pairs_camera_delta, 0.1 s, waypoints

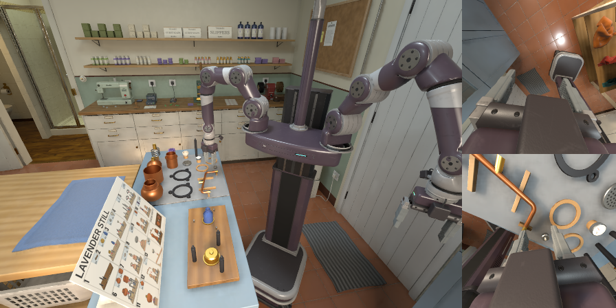R -130 42 1282, -1 88 47, -78 -30 54, 49. L 538 214 594, -1 88 48, -86 -25 44, 94. Base. Camera 1585, 1 -88 -48

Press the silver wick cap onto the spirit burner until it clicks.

R: position x=+17 y=-16 z=+37 rotation rx=+0.4 ry=-0.8 rz=-0.8 | L: position x=+0 y=+0 z=+0 rotation rx=-0.1 ry=+0.0 rz=+0.0 | base forward=+0 left=+0 turn_left=+0.0
